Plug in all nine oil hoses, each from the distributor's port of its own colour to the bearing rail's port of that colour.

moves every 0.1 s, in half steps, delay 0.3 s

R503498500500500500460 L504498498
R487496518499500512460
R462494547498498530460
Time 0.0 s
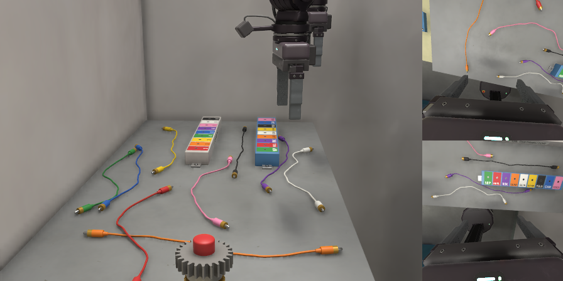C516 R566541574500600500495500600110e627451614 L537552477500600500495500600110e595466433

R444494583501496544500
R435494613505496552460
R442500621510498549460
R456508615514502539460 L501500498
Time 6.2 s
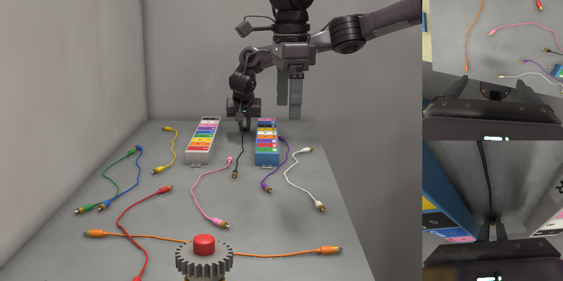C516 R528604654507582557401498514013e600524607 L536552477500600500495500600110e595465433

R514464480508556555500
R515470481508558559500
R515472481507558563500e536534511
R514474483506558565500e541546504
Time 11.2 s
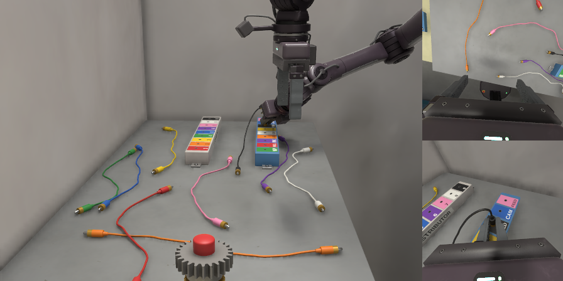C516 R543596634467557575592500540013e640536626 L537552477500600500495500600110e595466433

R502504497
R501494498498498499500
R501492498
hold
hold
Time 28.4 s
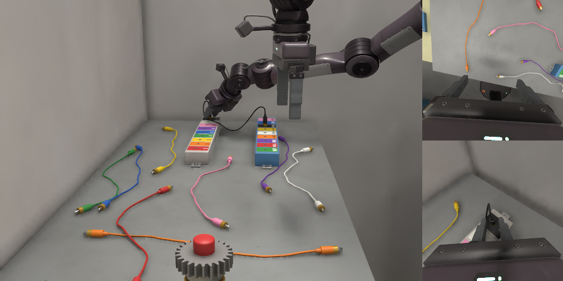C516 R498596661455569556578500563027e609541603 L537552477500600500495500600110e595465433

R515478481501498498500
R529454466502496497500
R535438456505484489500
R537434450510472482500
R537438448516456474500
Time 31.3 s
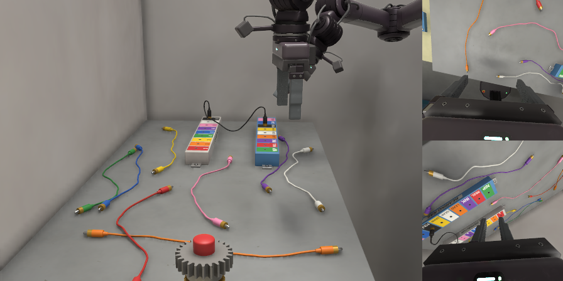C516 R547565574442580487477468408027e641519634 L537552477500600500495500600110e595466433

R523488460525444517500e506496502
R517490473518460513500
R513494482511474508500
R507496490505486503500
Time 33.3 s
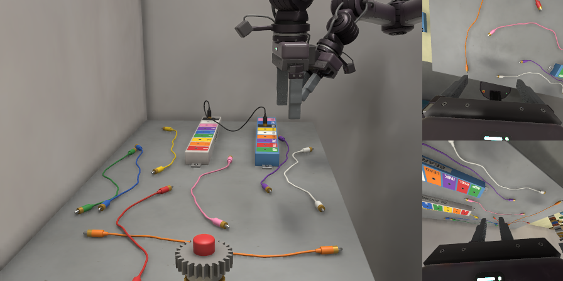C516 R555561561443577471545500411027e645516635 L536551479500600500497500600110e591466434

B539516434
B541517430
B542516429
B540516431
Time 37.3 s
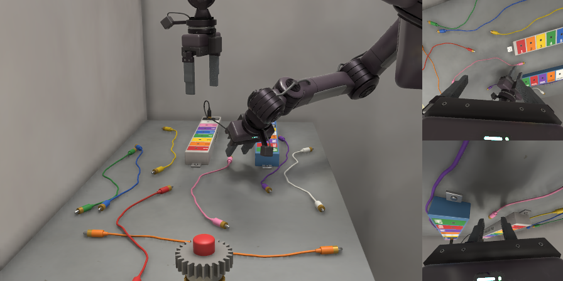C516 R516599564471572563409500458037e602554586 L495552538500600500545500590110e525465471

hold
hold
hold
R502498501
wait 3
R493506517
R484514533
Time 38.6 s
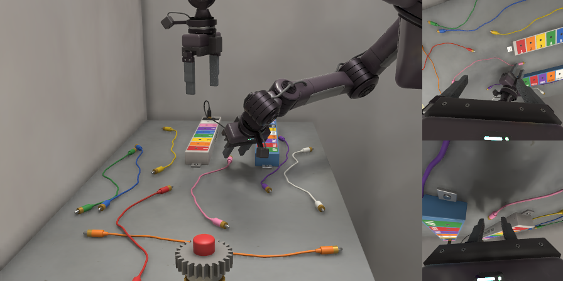C516 R513603570471572563409500458037e602553588 L495552538500600500545500590110e525466471

R502510504
R502506501
hold
hold
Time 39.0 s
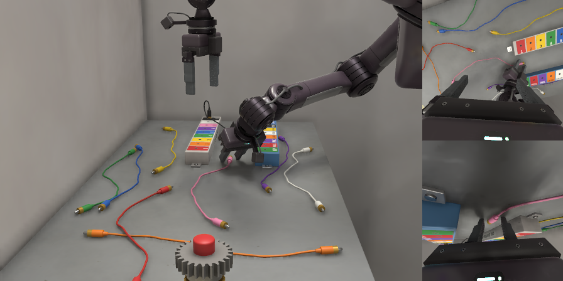C516 R512606573471572563409500458037e602553589 L495552538500600500545500590110e525466471

R502500501500500500463
hold
hold
hold
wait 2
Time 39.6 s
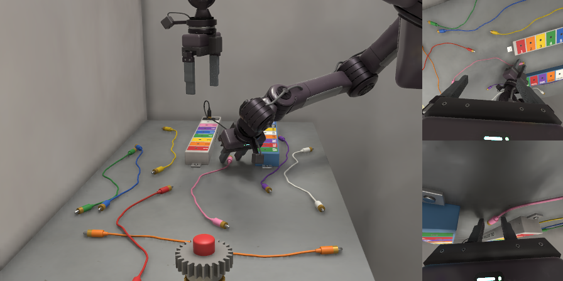C516 R512607573471572563409500458037e602553589 L495552538500600500545500590110e525466471

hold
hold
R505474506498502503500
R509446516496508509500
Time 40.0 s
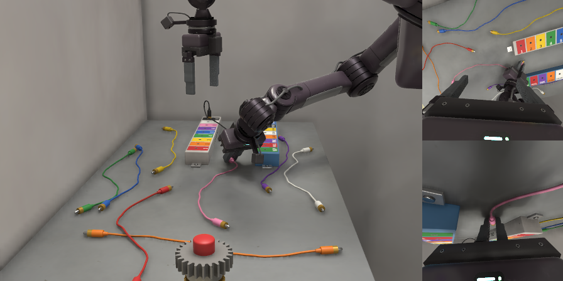C516 R512607573471572563409500458013e602553589 L495552538500600500545500590110e525466471

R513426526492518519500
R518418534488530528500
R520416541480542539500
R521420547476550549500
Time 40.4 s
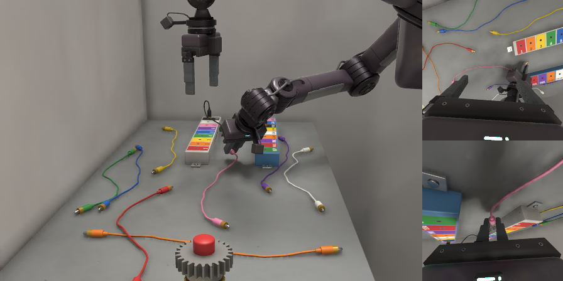C516 R513599576470572563408494462014e604553591 L495552538500600500545500590110e525466471

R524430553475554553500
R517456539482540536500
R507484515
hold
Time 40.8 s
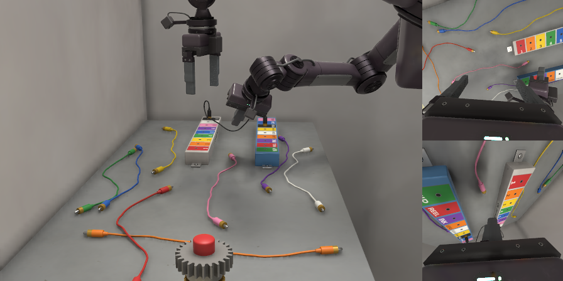C516 R517580587466572561410456502000e613552600 L495552538500600500545500590110e525466471

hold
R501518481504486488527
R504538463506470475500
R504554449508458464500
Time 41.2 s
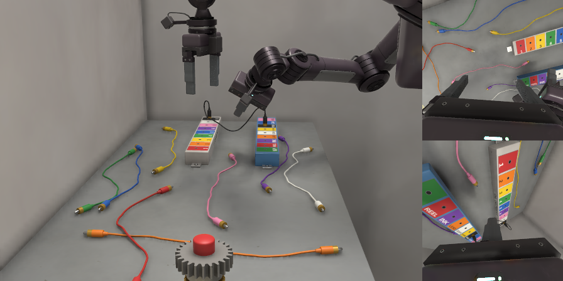C516 R518578589467572561413451510000e614552600 L495552538500600500545500590110e525466471

R503562443508450457500
R500562444508448457500
R502556452508450461500
R502542465506460470500
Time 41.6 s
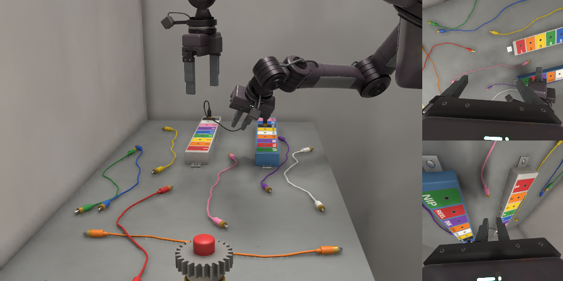C516 R518589579469577556405475481027e613556594 L495552538500600500545500590110e525466471

R502528477504472481500
R502516490501486491500
R502506497500494497500
hold
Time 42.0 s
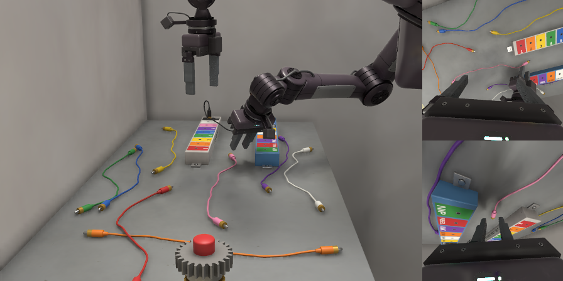C516 R518599571471581550412499452027e612560587 L495552538500600500545500590110e525466471

R503498500500500500500
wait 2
R492504514
R482512529
R481518533
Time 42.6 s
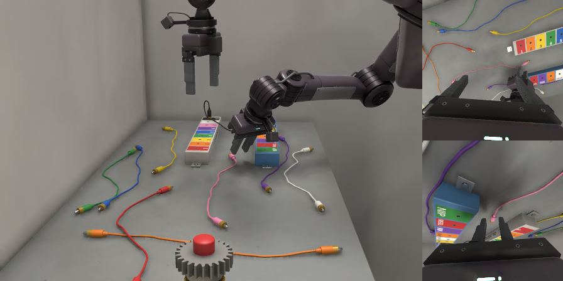C516 R518600571471582550414500450027e613560587 L495552538500600500545500590110e525466471

R485522529
R492520519
R498514510
R499510504
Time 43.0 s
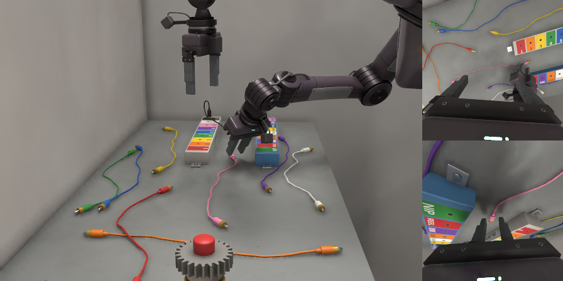C516 R515603576471582550414500450027e612559588 L495552538500600500545500590110e525466471

R502506501
hold
hold
R501500498
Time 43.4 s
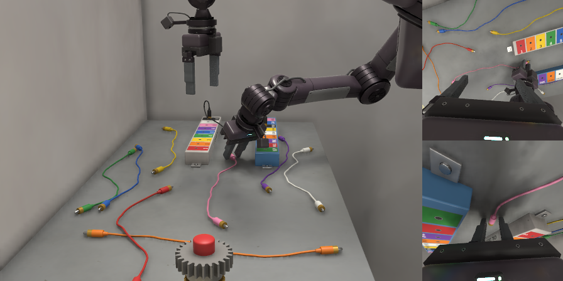C516 R513607579471582550414500450027e611558589 L495552538500600500545500590110e525466471

hold
R501500498500498500473
hold
R503500500500500500500
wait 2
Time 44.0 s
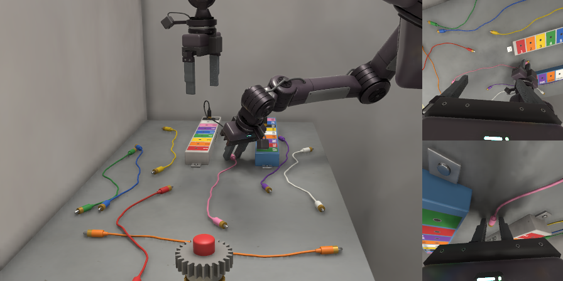C516 R513607579471582549414500449027e611558589 L495552538500600500545500590110e525466471

hold
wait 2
R505474506498504503500
R509446516497510508500
R512424525494522515500
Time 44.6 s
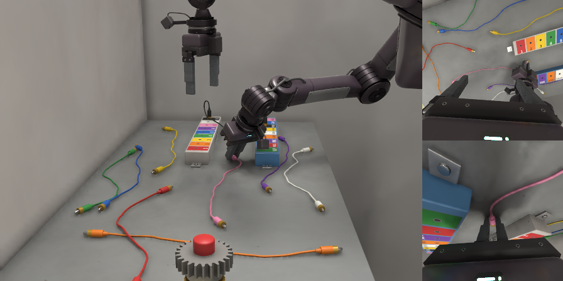C516 R513607579471582550414500449013e611558589 L495552538500600500545500590110e525466471

R516418533492536526500
R519418540486548537500
R519422543482558546500
R523430548480564549500
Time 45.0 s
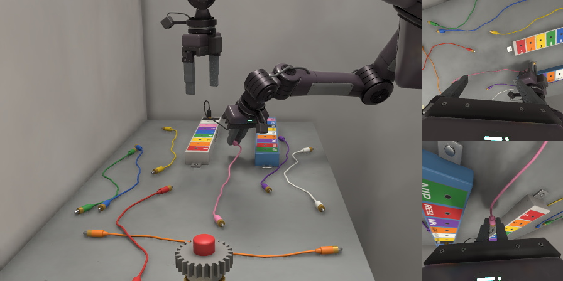C516 R516593584469581550407487464013e615559591 L495552538500600500545500590110e525466471

R524440553479564551500
R526456560478562553500
R529472567478560553500
R532484576475560553500
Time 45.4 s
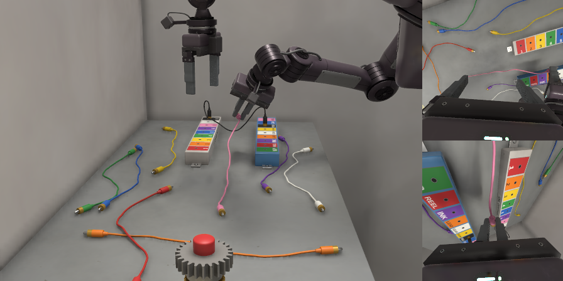C516 R519579593465577553411455506013e620558596 L495552538500600500545500590110e525466471

R535494578474560555500
R537498580473560557500
R536498581473558557500
R534498580471556555500
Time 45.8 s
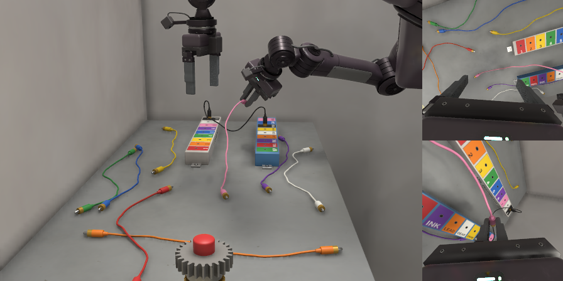C516 R526574609460572556448432551013e630555603 L495552538500600500545500590110e525466471

R533496579470554557500e537538448
R534498577471552558500e525552420
R535498578470552557500e507556400
R535498578469552559500
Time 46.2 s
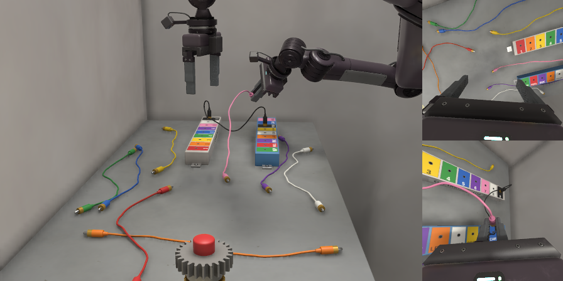C516 R534573629455566559514440578013e645559598 L495552538500600500545500590110e525466471

R534502577468548556500
R528514564474540548500
R522526549478530538500
R514538529484520526500
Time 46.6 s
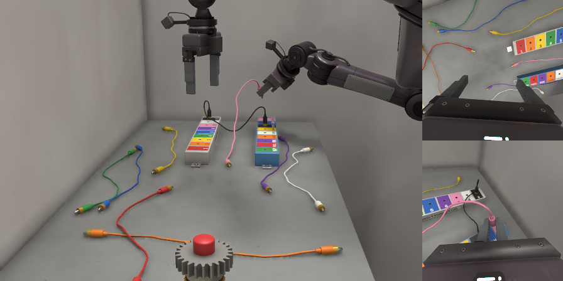C516 R542573647450560563564476573013e644571574 L495552538500600500545500590110e525466471

R508546513492510514500
R503544502498504506500
R501538498
R500526497
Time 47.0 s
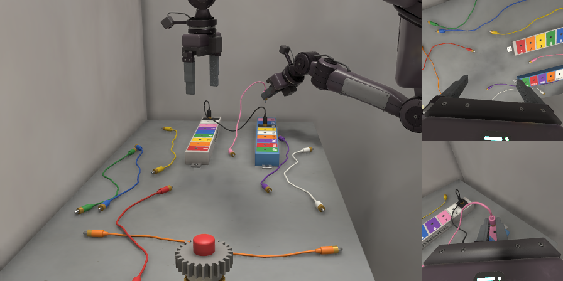C516 R545582655449558564578499563013e638573561 L495552538500600500545500590110e525466471

R500514497
hold
hold
hold
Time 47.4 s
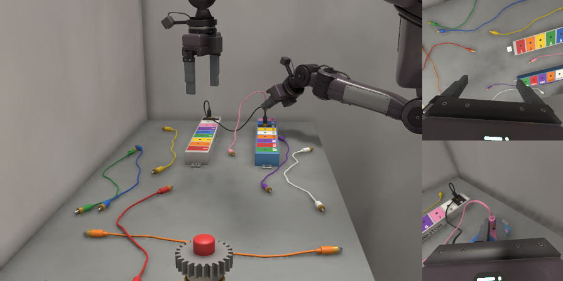C516 R545588655449557564578500562013e639573559 L495552538500600500545500590110e525466471

R501498498
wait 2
R503506500
R502514501
R503518500
R501512498
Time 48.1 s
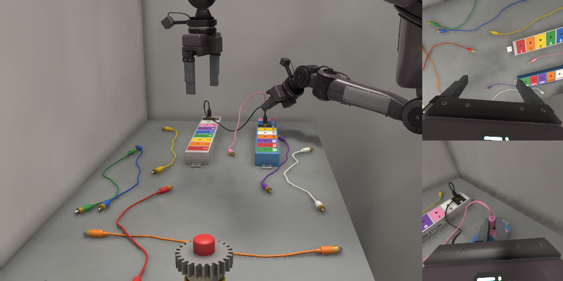C516 R545589655449557564578500563013e639573559 L495552538500600500545500590110e525466471

R501510498
R501510498
R502512497
R503512495
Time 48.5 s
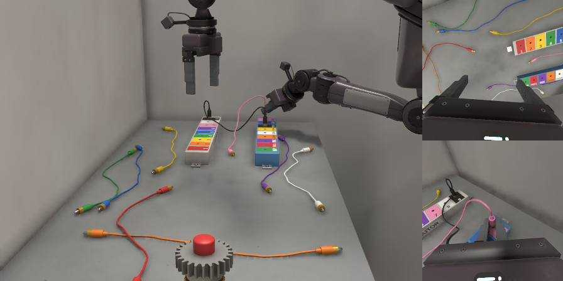C516 R545592656449557564578500563013e639573559 L495552538500600500545500590110e525466471

R503510495
hold
hold
R502512497497500498500
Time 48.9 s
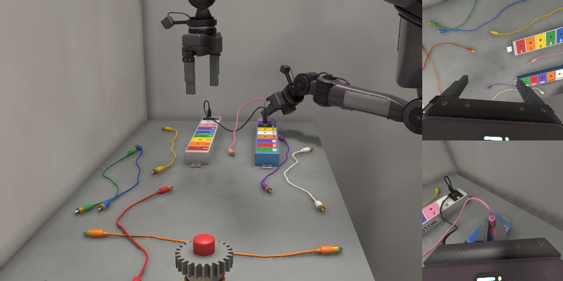C516 R545594656448556564578500563013e639573558 L495552538500600500545500590110e525466471

R502516497
R503518495
R503520495495500497500
hold
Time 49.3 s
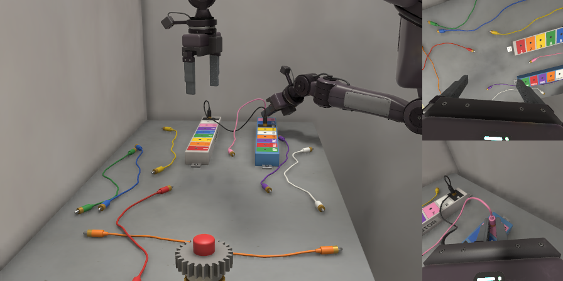C516 R545595656448556564578500562013e639573558 L495552538500600500545500590110e525466471

hold
R502514497497506498500
R502514497497514498500
R502514497497518498500
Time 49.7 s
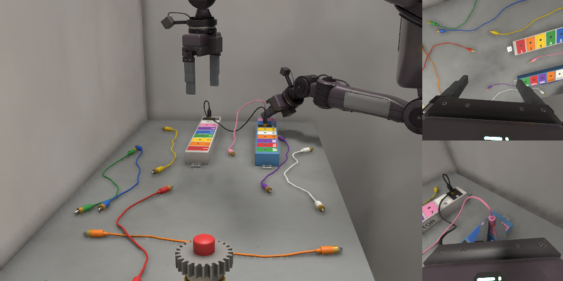C516 R545596656449557564578500562013e639573558 L495552538500600500545500590110e525466471

R502514497495518497500
hold
R501514498497504498500
hold
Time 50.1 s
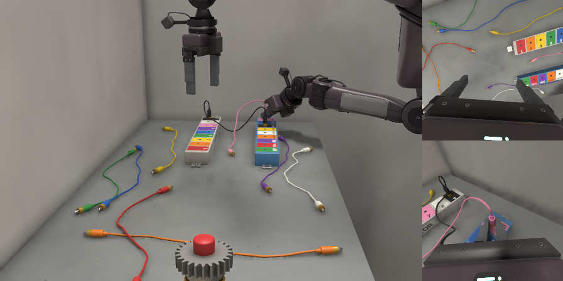C516 R545596656456557569584500554013e636573559 L495552538500600500545500590110e525466471

hold
hold
R500504500498484499500
R501496498498472499500
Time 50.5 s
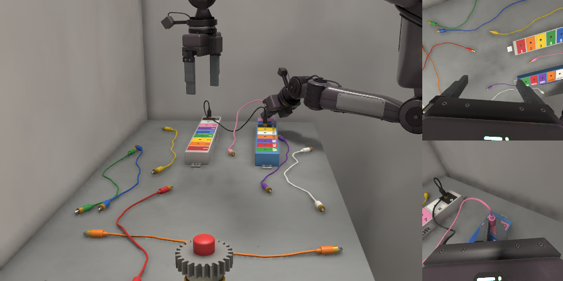C516 R545596656458557571586500551013e636573559 L495552538500600500545500590110e525466471

R501494498498478499500
hold
hold
hold
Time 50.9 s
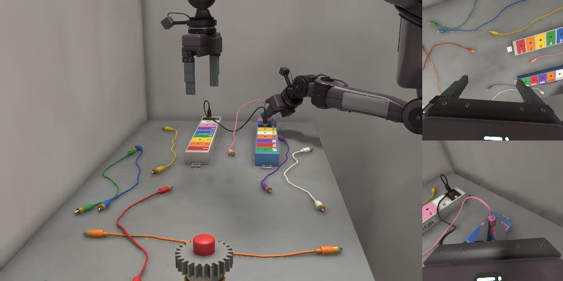C516 R545596656450558564579500562013e638573559 L495552538500600500545500590110e525466471

R501496498502500501514
hold
R501498498
hold
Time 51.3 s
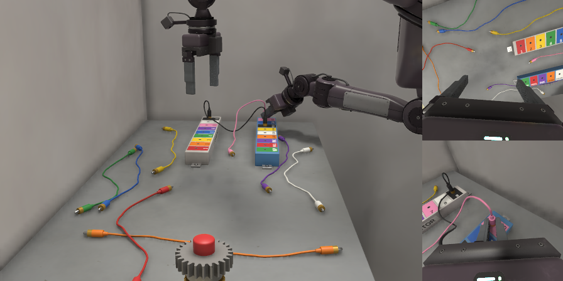C516 R545596656449558564578500563013e639573559 L495552538500600500545500590110e525466471

hold
hold
hold
hold
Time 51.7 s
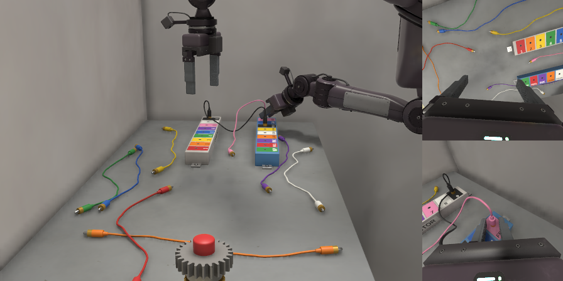C516 R545596656449557564578500563027e639573559 L495552538500600500545500590110e525465471

hold
hold
R502498497
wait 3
R513480482 L488498472500494500460
R527460465 L473498444500486500460
R535440454 L460498418500482500460
R538428449 L451498402500478500500
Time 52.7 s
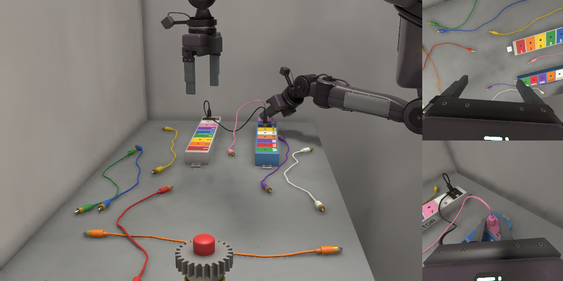C516 R546595655449558564578500563027e640573557 L494552537500600499543500590110e524466469

R534428455 L447500397500476500460e496502436
R527436465 L447500397500476500460e498504440
R520452478 L447500402500474500460e499506446
R513468485 L451500407500474500473e501508454
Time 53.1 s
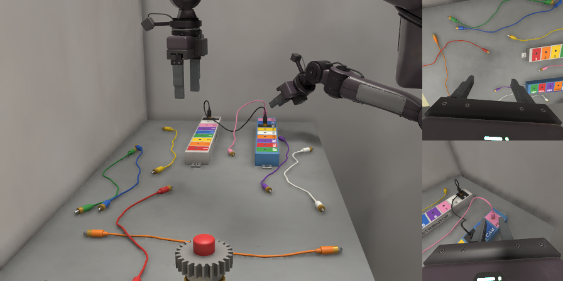C516 R553582646449557564578500563027e646573553 L485552520500600500530500595076e523466459

R507484493 L459498420500478500500e502506465
L467498435499482502500
L478498455499486502500
L490498473500492500500
